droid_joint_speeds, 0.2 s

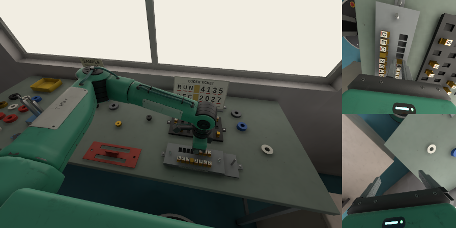R joints 99 91 -83 110 -85 105 -124, 428 -549 231, -1 -1 -100, 58 81 -1, 110. L joints 88 13 -100 109 84 -81 6, 443 -46 50, 0 0 -100, 100 -1 0, 15. Torso joints 627. Base. Camera 134 11 570, 69 12 -72, 17 -99 0

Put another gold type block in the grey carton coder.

[0.00, 0.00, 0.00, 0.00, 0.00, 0.00, 0.00, 0.00, -0.03, 0.00, -0.03, 0.00, -0.04, 0.02, 0.01, 0.92, 0.000, 0.000, 0.000, 0.00]
